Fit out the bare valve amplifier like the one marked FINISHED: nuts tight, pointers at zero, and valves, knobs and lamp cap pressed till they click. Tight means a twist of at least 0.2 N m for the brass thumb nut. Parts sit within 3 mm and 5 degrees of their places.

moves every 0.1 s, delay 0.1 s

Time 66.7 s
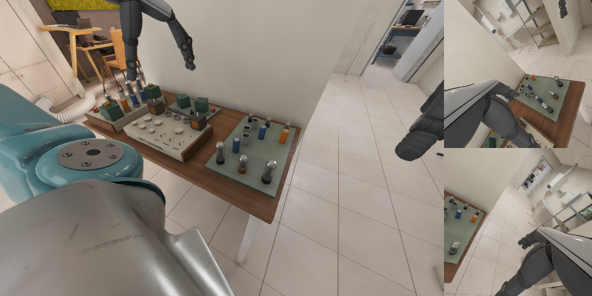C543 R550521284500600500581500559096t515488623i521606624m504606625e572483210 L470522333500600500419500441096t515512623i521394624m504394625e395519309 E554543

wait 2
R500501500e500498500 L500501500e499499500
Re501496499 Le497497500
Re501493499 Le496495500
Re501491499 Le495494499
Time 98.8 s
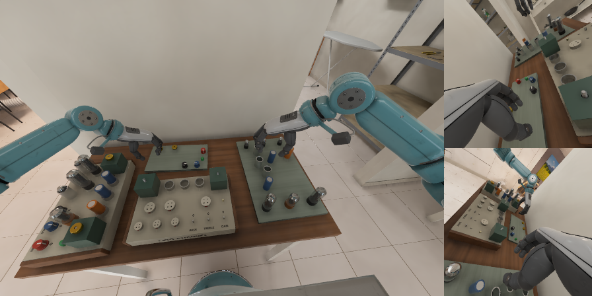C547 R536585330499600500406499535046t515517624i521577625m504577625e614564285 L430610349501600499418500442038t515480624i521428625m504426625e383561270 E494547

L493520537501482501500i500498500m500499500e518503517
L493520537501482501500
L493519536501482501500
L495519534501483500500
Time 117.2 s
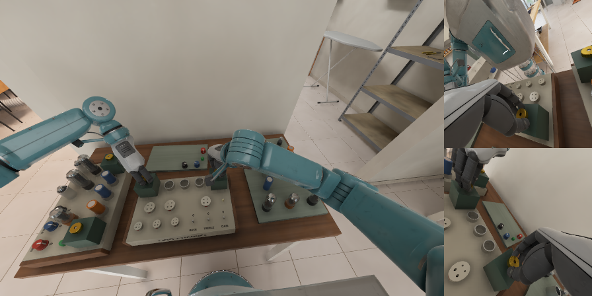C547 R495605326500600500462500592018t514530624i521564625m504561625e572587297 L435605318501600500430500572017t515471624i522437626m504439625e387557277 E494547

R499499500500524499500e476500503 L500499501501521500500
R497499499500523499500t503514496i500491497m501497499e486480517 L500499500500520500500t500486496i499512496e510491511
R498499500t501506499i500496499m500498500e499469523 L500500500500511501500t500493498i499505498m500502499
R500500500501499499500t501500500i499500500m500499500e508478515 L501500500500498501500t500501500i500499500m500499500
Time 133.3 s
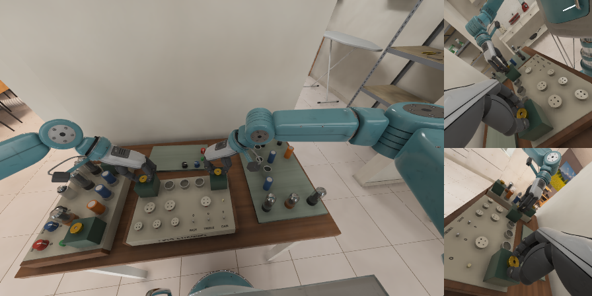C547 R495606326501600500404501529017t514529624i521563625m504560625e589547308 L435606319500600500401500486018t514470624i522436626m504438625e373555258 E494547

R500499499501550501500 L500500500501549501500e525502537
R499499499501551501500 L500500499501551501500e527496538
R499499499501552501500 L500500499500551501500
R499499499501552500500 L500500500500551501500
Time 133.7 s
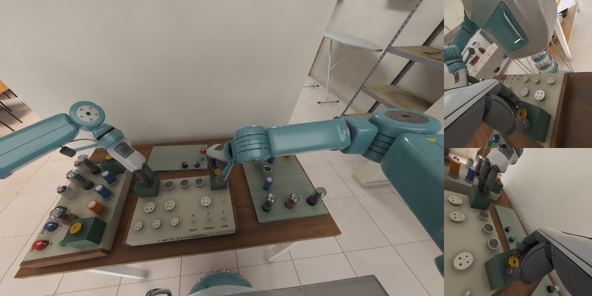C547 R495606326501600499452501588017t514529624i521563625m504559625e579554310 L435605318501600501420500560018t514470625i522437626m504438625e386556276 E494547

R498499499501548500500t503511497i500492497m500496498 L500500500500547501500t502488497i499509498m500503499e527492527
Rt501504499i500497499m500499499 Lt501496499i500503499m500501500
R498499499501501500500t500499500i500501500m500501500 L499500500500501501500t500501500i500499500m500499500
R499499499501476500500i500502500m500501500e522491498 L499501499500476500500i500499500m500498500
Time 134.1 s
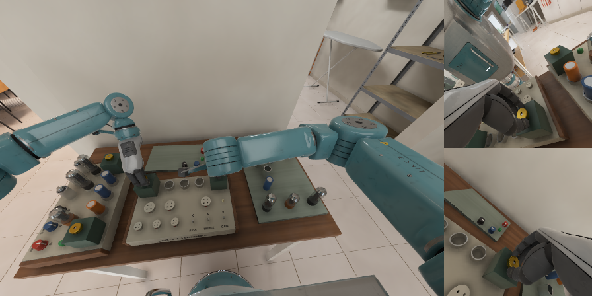C547 R496605325500600499502501600018t514529624i522563625m504560625e568557312 L435605318500600500459500591018t514471625i522436626m504438625e393553283 E494547

R499500500500458500500t500498500i500502500m500502500 L499501499500458500500t499502500i500498500m500498500
R499500500500450500500t500498500i500502500m500502500 L499501500500450500500t500502500i500498500m500498500
R500500499500449501500t500495500i500505500m500507500e539486491 L500500500500448500500t500505500i500495500m500494500e468498465
R500499499499449501500t501494500m500510500 L500499500501449499500t501505500m500493500
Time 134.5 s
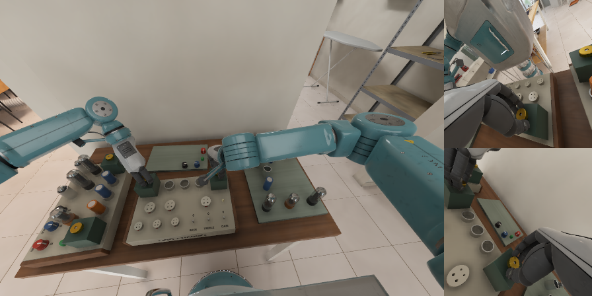C547 R495606326501600500453501588023t514526624i522566625m504562625e580554310 L435606318500600500421500561023t514473625i522434626m504436626e385555275 E494547

R500499500499451501500t501497500m500509500 L500499500501450499500t501503500
R500500501500455501500t501500500m500504500e509480498 L500500500500454499500m500498500
R500499501500458501500 L500500500500458499500
R500499502500460501500m500499500 L500500500501459499500t501500500
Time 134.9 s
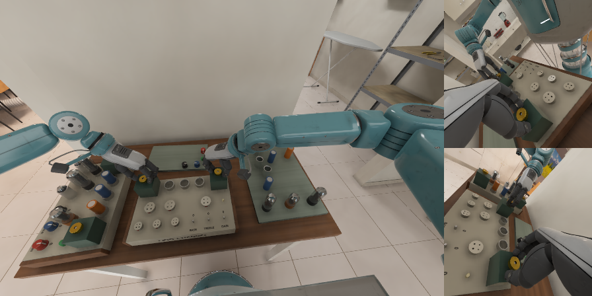C547 R495606325501600500407501537034t515522624i522570625m504572625e589546308 L435606319499600500400499495033t514477625i522430626m504429626e374553260 E494547

R500500501499460500500m500499500e490512503 L500500500501459499500
R500500500500459500500 L500499500500459499500
R500500499500458500500 L501499500500459499500
R500500500500457500500 L501500499500458499500e498506492
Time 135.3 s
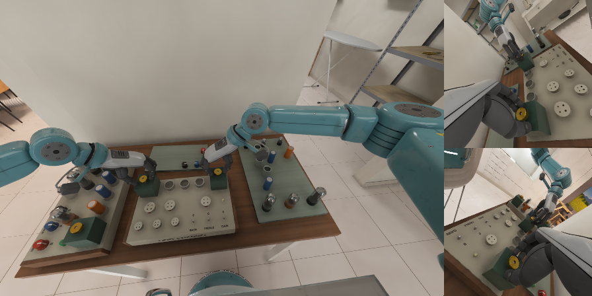C547 R495606326501600500402501480033t515523624i522570625m504571625e585549309 L434606319499600500420499440033t515477625i522430626m504429626e369551251 E494547

R500500500500455500500t500505500i500496500m500495500 L501500499500456499500t500494500i499507500m500506500e502515498
R499500500500452500500 L499499501500452500500
R499500500500450499500i500495500m500495500 L500499502501449500500t500494500i499508500m500506500
R500501500500449499500t500504500i500495500m500495500 L500500501501448500500t500495500i500503499m500506500
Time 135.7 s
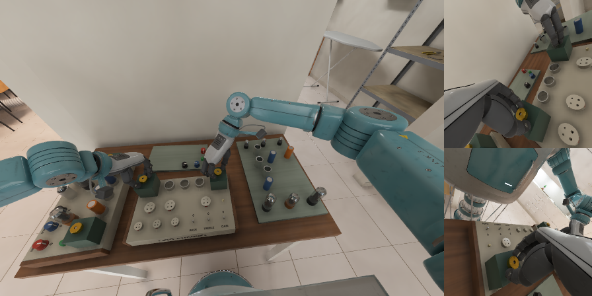C547 R495606326500600500435500424026t515526624i522568625m504568625e570552313 L435606318500600499472499404025t515473625i521434626m504434626e370555250 E494547

R500500500501460499500t500499500i500495500m500495500e459494502 L499499501501460500500t500500499m500506500
R500500500501484499500i499500500m500495500 L499500500500483501500m500506500
R500500500501510499500m500495500 L500500500500509501500t501493498i500507499m500501499
R501501501501533500500m500495500 L501500499499533501500t501486497i499511498m500501498
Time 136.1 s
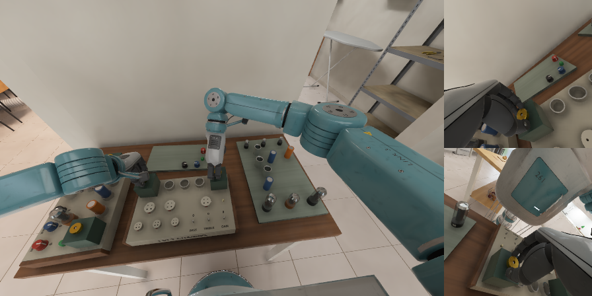C547 R495605325500600500481500402022t515526624i521565626m504562625e555551313 L435605318501600501524500403021t515473624i521436626m504439626e376561259 E494547

R501501501501545500500t500503499i500497499m500499499e547501497 L500500499499546500500t502481495i499514496m500503497
R501500501500550500500t501509498i500493498m500498498 L500500500500550500500
R501500501500549500500t501515496i500490497m500496497 L500500500501549499500e491482485
R501500500500547501500t502515496i500489497m500494497 L499500500500547499500
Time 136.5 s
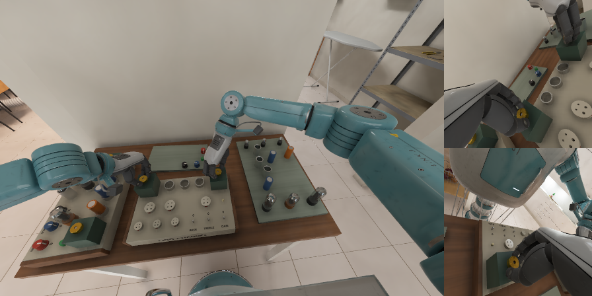C547 R495606326501600501431501427020t515528624i521564625m504561625e571552313 L435606318499600499468499405017t516470624i521437626m504438625e370555250 E494547

R501499500500546501500 L499500500500545500500t501484496
R500499500500544501500e528485493 L500500500500543500500
R500499500500541501500i499490497 L500500500500541500500
R500499500500540501500 L499500501500540500500
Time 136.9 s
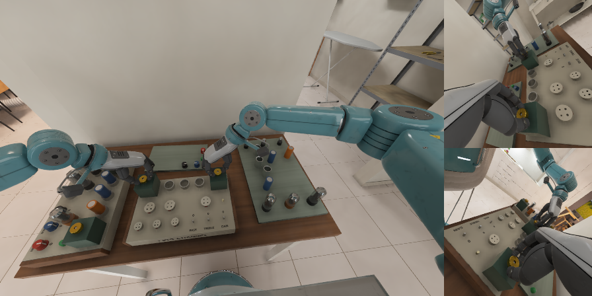C547 R495606326501600500401501484018t515529624i522563625m503560625e585548309 L435606318500600500417500444017t515470624i521437626m504438625e369552251 E494547

R500500499500540500500e508498497 L500500501500540500500
R500500499500541500500 L500500500500541500500
R500500500500545501500 L500500500500545500500e520503533
R500500500500549501500 L500500500500549501500
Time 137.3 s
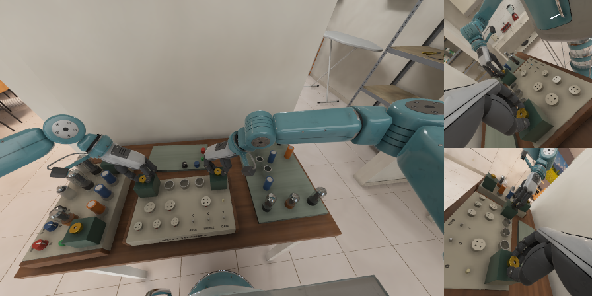C547 R495606325501600500409501541018t515529624i522563625m503560625e589546308 L435605318500600500400500499017t515470625i521437626m504438625e375555261 E494547

R500499499501551500500 L500501500500551501500
R499499499501552500500 L500501500500552500500e530496536
R499500500500552500500 L500500500500552500500
R500499500500550500500e454512507 L500500500501549501500e528492528
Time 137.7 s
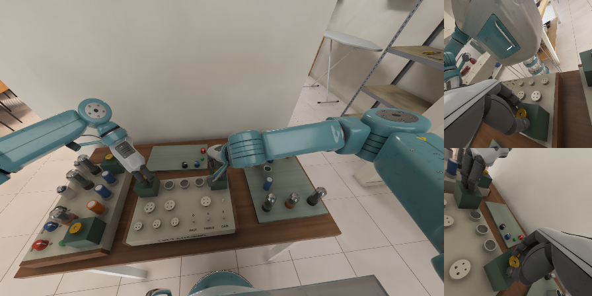C547 R495606326500600500468500595018t515529624i521563625m503560625e575554311 L435606318501600500431501573017t515470625i521437626m504438625e389555279 E494547

R500499499501533499500 L500500500501532501500
R499499499501513499500 L500500500500513501500
hold
Rt503512497i499491498m501496499
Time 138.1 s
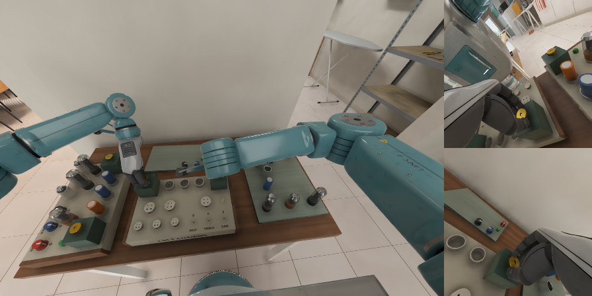C547 R495606326500600500506500600018t514529624i521563625m503560625e566556312 L435605318501600500463500593018t515470625i521437626m504439625e393553283 E494547

Rt503514496i499490497m501495498
R500499500500498500500t502508498i499495498m501497499 L500500500500498500500t500491497i500507498m500502499
R500500500500494500500t500501500i500499500m500499500 L500500500500494500500t500499500i500501500m500501500
R500500500500484499500t500499500i500501500m499501500 L500501500501483500500t500501500i500499500m500499500
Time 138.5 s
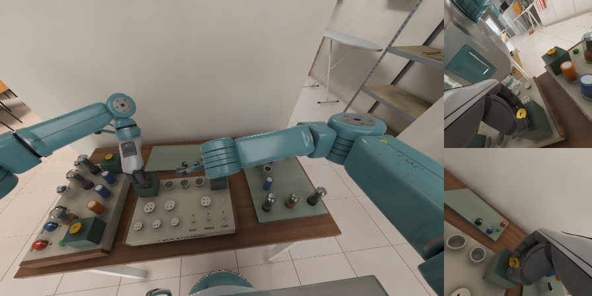C547 R495606326500600500504500600018t515528624i521563625m504561625e567556312 L435605318500600500461500592018t515471625i522437626m503438625e393553283 E494547

R499500500500467499500t500499500i500501500m499502500 L500501500501467500500t500501500i500498500m500498500e480499483
R500500500499454500500t500498499i500502499m500502499 L500501500500454500500t501502500i500498500m500497500
R501500500499449500500t499498500i500503500m500503500e543485491 L500500500500449500500t501502500i500498500m500497500
R501500499500449500500t500495500i500505500m500508500 L499500500500449499500t501506500i499493499m500493500
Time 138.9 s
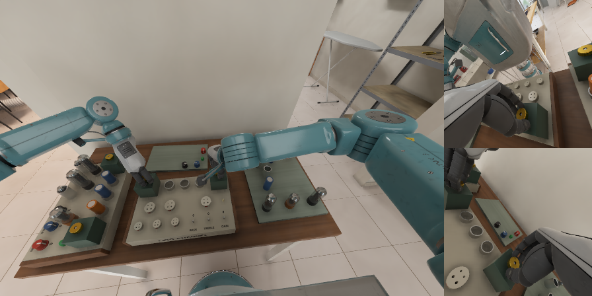C547 R495606326501600500455500589023t515526624i521565625m503563625e577553311 L435606318499600500421499562023t515473625i522434626m503436625e386553277 E494547

R501500499500450501500t500497500m500507500 L499500500500450499500t500504499i499495499
R501501500499452501500t500498500i500503500m501505500e516480496 L499500500500452499500
R501500501499456501500 L500499500500456499500m501499500e480492468
R500498502499459501500 L500500500500459499500
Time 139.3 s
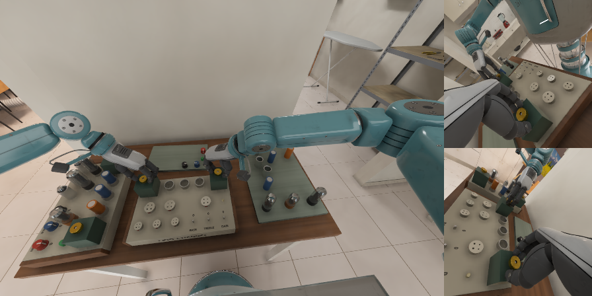C547 R495606325501600500408501538032t515523624i521570625m504570625e588546308 L434606319499600500400499496033t515477624i521429625m503429625e375553262 E494547

R499499502500460501500 L500500500501460499500
R499500501500460500500e487517504 L500500499501460499500
R500500500500459500500 L500499499500459499500
R500500499499457500500 L501499500500458499500
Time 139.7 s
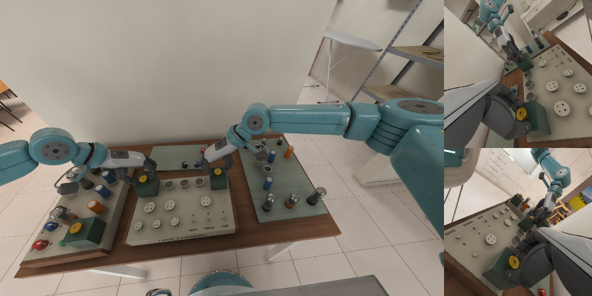C547 R495606326501600500402501482032t515523624i521570625m504570625e586546309 L434606318500600500419500441033t515477624i521429625m504430625e369550252 E494547

R500500500500457500500i500499500m500499500 L501500500500457500500i500501500m500501500e500511495
R499500500500454500500t501504500i500496500m500495500 L500500500500454500500t500496500i500505500m500504500
R499500500500451500500 L500500501500451499500m500504500
R499500500500449500500i500496500m500495500e448496506 L500500502501449499500i500505500m500504500
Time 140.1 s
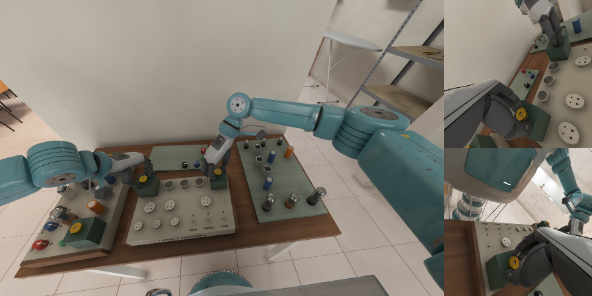C547 R495606326500600500433500426028t515524624i521568625m504568625e573552312 L435606318500600499470499405029t515476624i521431625m504432625e369553249 E494547

R500501500501450499500t500503500i500496500m500495500 L500500501501450500500t500497500i500505500m500504500
R500500500501469499500i500496500m500495500 L500499501501468501500i500505500m500504500
R500500500501494499500t500503500i500496500m500495500 L500500500500493501500t500497500i500503500m500504500
R501500501501520499500t500498500i499500500m500495500 L499500500499520501500t500502500i500499500m500505500
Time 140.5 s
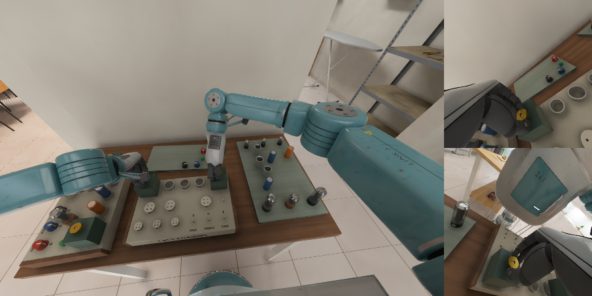C547 R495606325500600499481499402021t515527624i521564625m504562625e555551313 L435606318501600501524501403022t515473624i521436626m504437625e375560259 E494547

R501501501501539499500t500501500i500499500m500499500e540502499 L499501499499539501500m500502500
R501501501500549500500t501506499i500495499m500498499 L500501499500549500500t500496499i500506498m500500499
R501500501500552500500t501513497i500491497m500496497e552498493 L501500499500552500500t501489498i500510498m500502499
R501500501500551500500t501515496i499489496m500494497 L500499500500550500500t501484496i500514496m500504498
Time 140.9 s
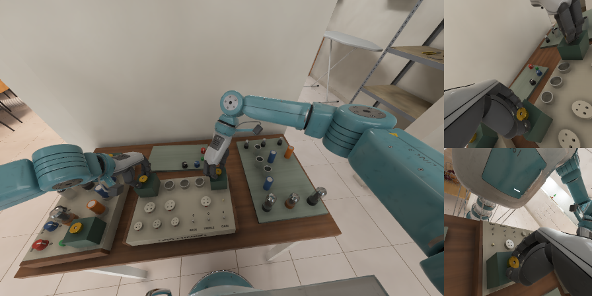C547 R495606325501600500433501426020t515528624i521564626m504561626e568551313 L435606318499600500469500405021t515473624i521435626m504438625e370555251 E494547

R501499500500548501500t502514496 L500499500500547499500
R501499500500545501500t503514496i499489497e532486492 L500500500500544499500t501487496i499513496m500505498
R501499500500542501500 L500499500500542499500
R501499500501540501500m501494498 L500499500500540500500i499513496e509501521
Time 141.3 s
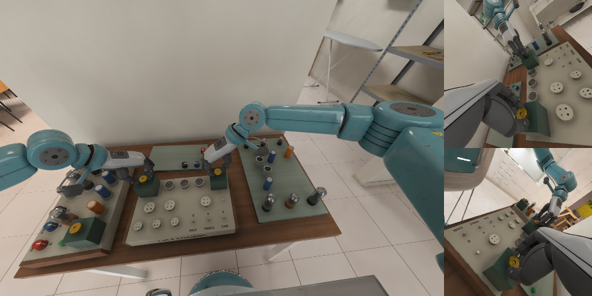C547 R495606326501600500400501492017t515529624i521564625m504560625e586546309 L435606318500600500413500450018t515470623i521436626m504439625e370552251 E494547

R501499499501540501500i499488496e510491496 L500500499500540500500
R501500499500540500500 L500499499500540500500
R500500499500541500500 L500500499500541500500
R500500498500546500500 L500500499500545501500
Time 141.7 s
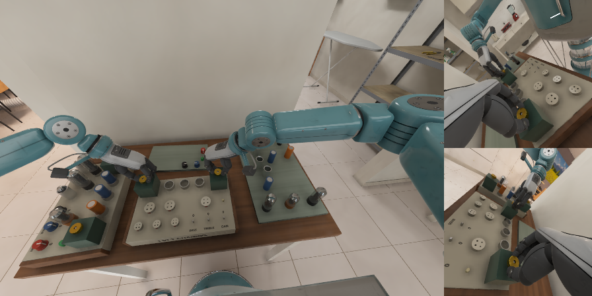C547 R495606326502600500412501547017t515529624i521563625m504560625e588545308 L435606318501600500400501506018t515470623i521436626m504439625e375554262 E494547

R500499498501550501500 L500499499500550501500
R500499499501552501500 L500499499500552501500t502488497i499512496m500503499e529497538
R499499499501552501500 L499500499500551501500t503487497i499513496
R499499499501552500500 L499499499500551501500t502488497i499512496e530493531
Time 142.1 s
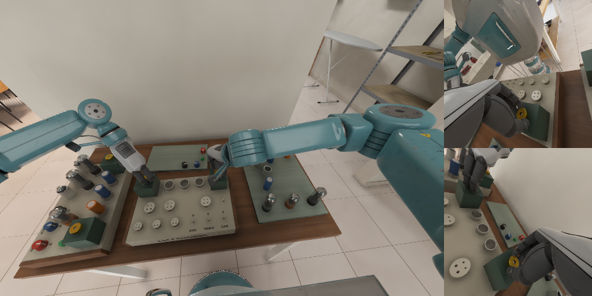C547 R496606326500600499457501590017t515529624i521563625m504559625e581549310 L435606318501600500424500565018t515471624i521436626m504439625e384555274 E494547

R499499499501543500500t501509498i500493498m500497499 L499499500500542501500t501493498i500507498m500502499
R499499499501520500500t500502500i500499500m500499500 L499500500500519501500t500498500i500501500m501500500
R499500499501493500500t500499500i500501500m500501500 L499500500500492500500t500501500i500499500m500499500
R499500499500469500500t501499500i500502500m500502500e527490497 L499500500501469500500t500501500i500498500m500498500
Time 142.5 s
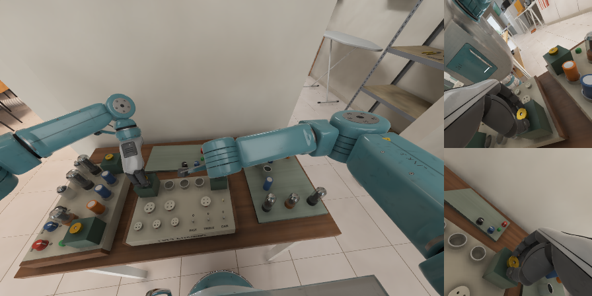C547 R496606326500600500500500600019t514528624i521564626m504560626e568554312 L435606318500600500458500591020t515472624i521436626m504439625e393554283 E494547

R499500499500455500500t500498500i500502500m500502500 L499500499501454500500t500502500i500498500m500498500
R499500499500449500500t500498500i500502500m500502500 L500500500500448500500t500502500i500498500m500498500
R500500500500448500500t500495500i500505500m500509499e536485491 L500500500500447499500t500505500i500494500m500493500e469498464
R500500500499448500500t500496500m500510499 L500500500500447499500i500496499m500492499
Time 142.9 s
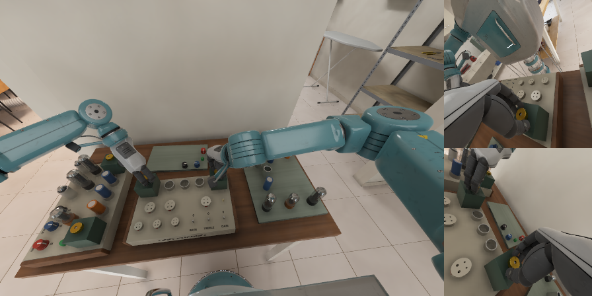C547 R495606325501600500433501574026t515525624i521567626m504565626e584549309 L435606319499600500409499540026t514474624i521432626m504435625e381554270 E494547

R500499500499451501500t500498500e516476496 L499499500500449499500t501502500m500494500
R500499501499456501500m500502500 L500499500500454499500m500498500
R501499502500461501500 L501499500500459498500
R500499501500462501500 L501500500501461498500
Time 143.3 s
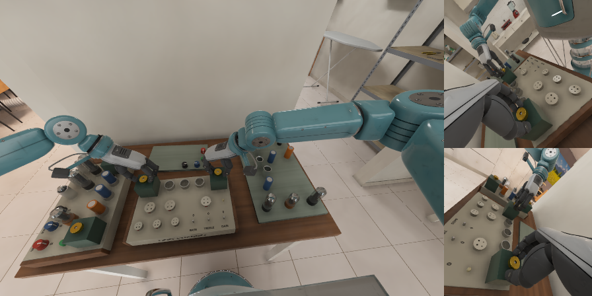C547 R495606325501600500403501525033t515523624i521570626m504572625e588542309 L435606319499600500402499482032t515477624i521430625m504429625e373553260 E494547

R499499501500461501500e490517503 L500499500501461499500
R499500500499460500500 L500499499500460499500
R500500499499459500500 L501499500500459499500
R500500500500457500500i500499500 L501500500500458500500i500499500e499508494
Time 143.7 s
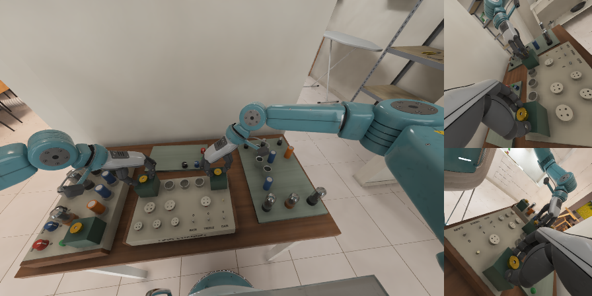C547 R495606326501600500405501469033t515523624i521571626m504571625e584547310 L434606318500600500427500432032t515477624i521429625m504429625e369551250 E494547

R500500500501455500500t500504500i500494500m500496500 L500500500500455500500t500496500i500504500m500504500
R499500500501452500500 L500500500501451499500
R499501500500449500500t500504500i500494500m500496500e449499506 L500499501501449499500m500504500
R500501500500449499500t500503500i500494499m500496500 L500499501500449500500t500497500i500504500m500504500
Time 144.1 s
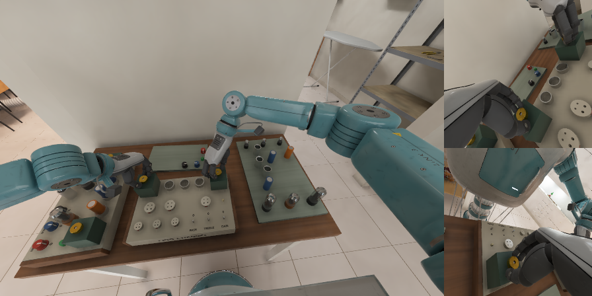C547 R495606326499600500453499412025t515526624i521565626m504567625e564551313 L435606318501600500494500400025t515473624i521433625m504433625e371556253 E494547

R500500500501464499500t500503500i500494499m500496500 L500499501500464501500t500497500i500504500m500504500
R501500500501488499500t500499500i500499499m500496500 L500500501501488501500m500504500
R501500501501515499500m500496500 L500500500500515501500t500502500i500499500m500504500
R500500501501537499500m500496500e536500500 L500501500499536501500m500504500
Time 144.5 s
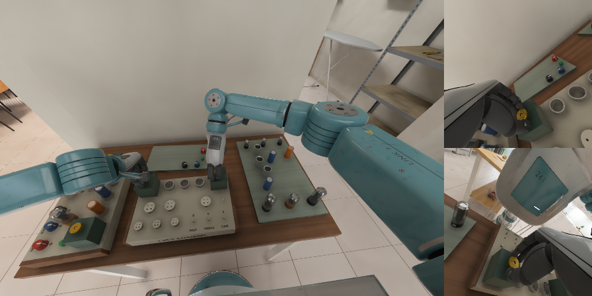C547 R495606325500600500478500402022t515526624i522564625m504563625e555550313 L435606318500600501521501402021t515472624i521436625m504437625e375560259 E494547

R500500501500547499500i499500500m500496500 L499501500500547500500t500499500i500501500m501500500
R501500501500550500500t500501500m500501500 L500500499500550500500t500493499i499505499m501501499
R501500501500549501500t500507499i499496499m500499499e546495492 L500500500500549499500t501487497i499509498m501502499
R501500500500547501500t501513497i500492498m500497498 L500500500500547499500t501485496i499511497m500505498
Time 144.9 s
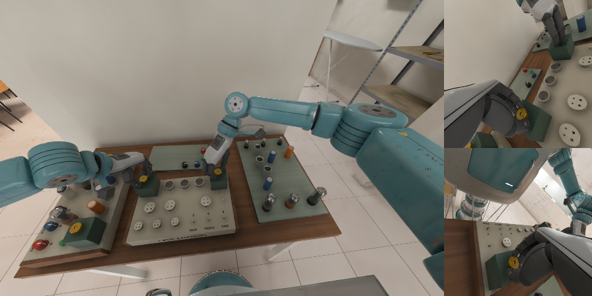C547 R495606326501600500423501436022t515526624i521565625m504562625e572550313 L435606318499600500457499410020t515471624i521435625m504437625e370554250 E494547

R501500500500545501500t501515496i500490497m500495498 L499499500500544499500
R500500500500542501500 L500499501500541500500t501486496i500510497m500505498
R500500500500539501500t503514496i499490497m500495498e518480495 L500499501500539500500i500511497
R500500499500538500500e511485497 L500499500501539500500
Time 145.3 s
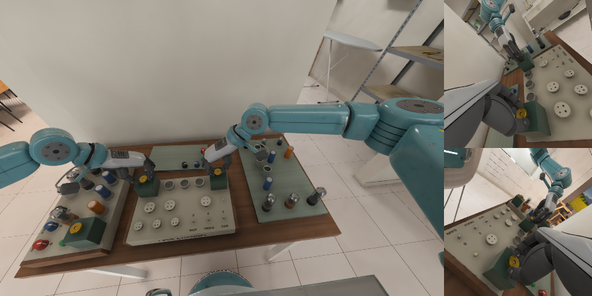C547 R495606326501600500400501501017t514530624i521564625m504560625e587544309 L435606319500600500409500458018t516470624i521436625m504438625e371553253 E494547

R500500499500538500500 L500500500501539500500t500486496i499510497
R500500499500538500500m501496499 L500500500500539500500
R500500499500542500500 L500500500500542501500
R500500499500548500500 L500500500500547501500
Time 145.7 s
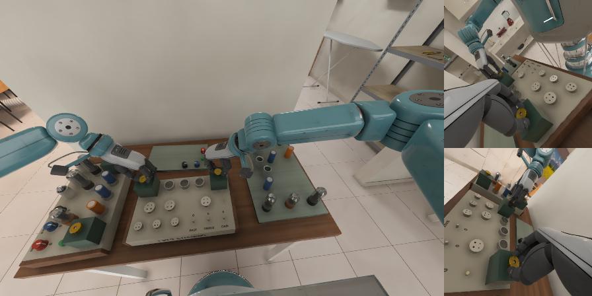C547 R496606326501600500412501547017t514530624i521564625m504560625e588542308 L435606318501600500400501506018t516470624i521436625m504438625e374555260 E494547

R499500499501551501500 L500499500500551501500
R499500499501552500500 L500499500500552501500e531498537
R499500500500552500500 L500500500500551501500
R499500500500551500500 L500500500500550501500e528489529
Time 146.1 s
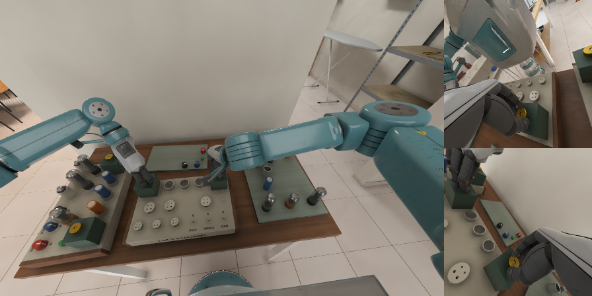C547 R495606325500600500466500594018t514529624i521564625m504560625e579549311 L435606318501600500430500571018t516470624i521436625m504438625e386557275 E494547

R499499499501535499500 L500499500500535501500
R499499499501515499500 L500499500500515501500
Rt505514496 Lt499490497i500508498m500503499
Lt499491497i500507498
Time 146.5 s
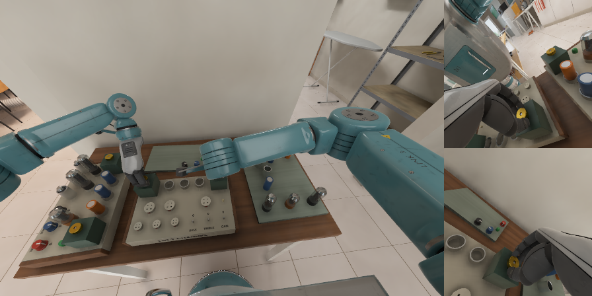C547 R495606325500600501506499600018t514529624i521563625m504560625e566553313 L435606318501600500463500593018t516470624i521436625m504438625e394554283 E494547

hold
R499500500499498499500t503509498i500494498m500497499 L499500500500498500500t499494499i499504499m500502500
R499500500499494499500t500502500i500499500m500499500 L499500500500494500500t500499500i500501500m500501500
R499500500500485500500t499499500i500501500m500501500 L500500500500485500500t500501500i500499500m500499500e491498492
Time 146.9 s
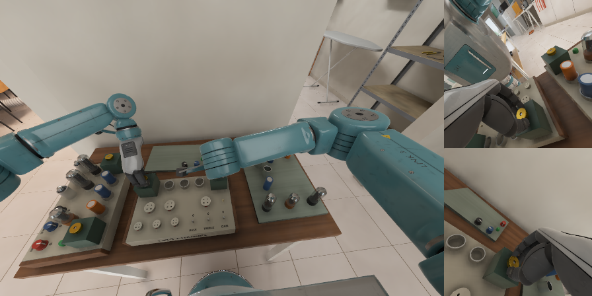C547 R495606326500600500503500600018t515528624i521564625m504560625e567553313 L435606319500600500460500592019t515471624i521435626m504438626e393554283 E494547

R499500499500468500500t499499500i500502500m500502500e529489497 L500500500500469500500t501501500i500498500m500499500
R500500499499455500500t500498500i500502500m500503500 L500500500500455500500t501502500i500498500m500498500
R501501499499449499500t500498500i500503500m500503500 L499500500500449500500t501502500i500498500m500497500
R501500500500448500500t500495500i500505500m500509500e536486490 L499500500500448499500t500505500i500496500m500493500e468498463
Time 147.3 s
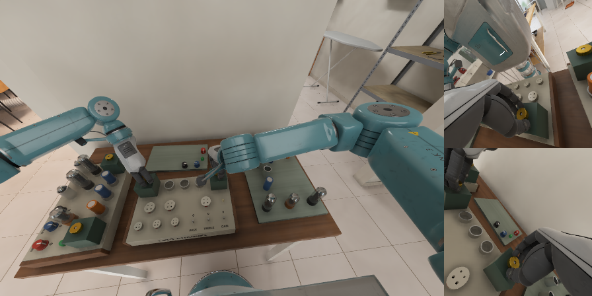C547 R495606325501600500457500590023t514527624i521566625m504563625e577549312 L435606319500600500423500563023t515473624i521433626m504436626e387554277 E494547

R501500500499448500500t501497500i500504500m500509500 L500500500501448499500t500504500
R500500500499451501500m500506500e514476496 L500500499500451499500
R500499501499457501500m500501500 L500500499500457499500t500501500
R500499502500462501500 L499500500500461499500
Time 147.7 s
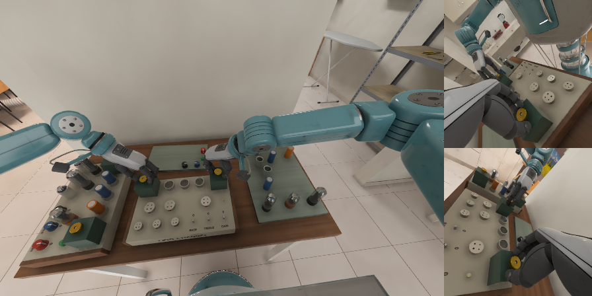C547 R496606325501600500408501539032t515523624i521570625m504572625e588542309 L435606319500600500400500496032t515477624i521430626m504430626e375553262 E494547

R500500502500463500500 L500500500501462499500
R499500501500462500500e492526502 L500500500501462499500
R500499500500460500500 L500500500500461499500
R501501499499459500500 L501500500500460500500
